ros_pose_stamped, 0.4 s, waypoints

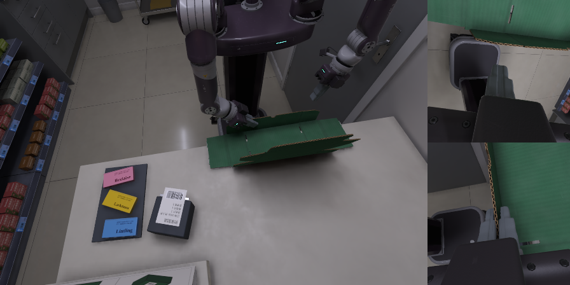R 387 -78 908, 1 72 -70, 100 0 2, 7. L 350 164 963, 9 -37 -92, -1 -93 38, 0. Base. Camera 852 -238 1605, -50 -1 -87, 13 99 -9
right_pose: {position: {x: 0.3866, y: -0.0783, z: 0.9084}, orientation: {x: -0.650, y: -0.653, z: -0.281, w: 0.269}}
right_gripper: {position: 0.0072}
left_pose: {position: {x: 0.3497, y: 0.1640, z: 0.9632}, orientation: {x: 0.980, y: 0.005, z: 0.046, w: 0.191}}
left_gripper: {position: 0.0000}
base: {forward: 0.0000, left: 0.0000, turn_left: 0.000}

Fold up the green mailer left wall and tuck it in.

right_pose: {position: {x: 0.3853, y: -0.0778, z: 0.9060}, orientation: {x: -0.652, y: -0.651, z: -0.278, w: 0.274}}
right_gripper: {position: 0.0000}
left_pose: {position: {x: 0.3379, y: 0.1657, z: 0.9069}, orientation: {x: 0.981, y: 0.008, z: 0.048, w: 0.188}}
left_gripper: {position: 0.0004}
base: {forward: -0.0002, left: 0.0000, turn_left: 0.000}
